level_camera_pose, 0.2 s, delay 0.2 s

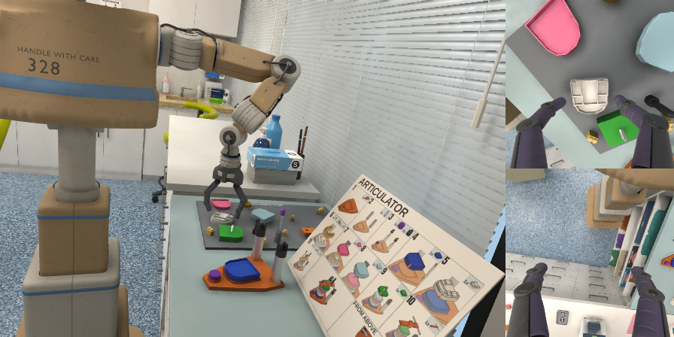R -553 85 677, 0 100 0, 94 0 33, 126, tips 0 -74 146, 0 74 147. L -20 466 1009, 0 100 0, 96 0 -29, 74, tips 0 45 146, 0 -45 147. Base. Camera 509, 5 30 95, 99 -15 0
R362521419500600500594500533126t500500500i500500500 L495616502500600500596500471074t500500500i500500500 B500500500

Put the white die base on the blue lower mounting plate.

L495620502500600500596500472074
